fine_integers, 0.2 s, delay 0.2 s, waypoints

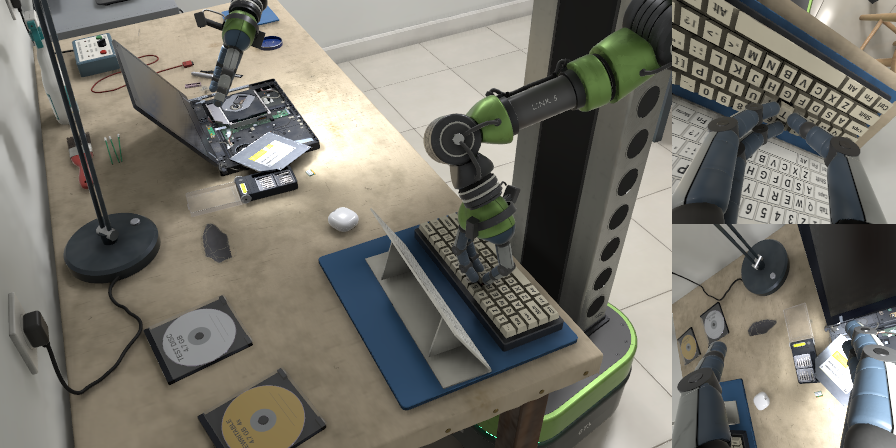R 509 -365 222, 56 7 -83, -39 -86 -33, 126, tips 0 -75 146, 12 74 147, -12 74 147. L 354 180 61, 0 0 -100, -14 99 0, 5, tips 0 12 146, 12 -13 148, -12 -7 146. Base. Camera 943 698 824, -41 -65 -64, -81 58 -7
50857,-36503,22193,-27194,7177,-8048,12610,0,-7484,14559,1151,7361,14675,-1152,7361,14675,35421,17970,6055,2233,-31299,-46,507,0,1223,14569,1152,-1317,14757,-1151,-670,14611,0,0,0

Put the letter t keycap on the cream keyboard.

50858,-36478,22193,-27192,7174,-8063,12610,0,-7483,14560,1151,7360,14675,-1151,7360,14675,35437,17952,5934,2227,-31299,-48,740,0,1425,14566,1151,-1487,14773,-1151,-870,14611,16,-10,0
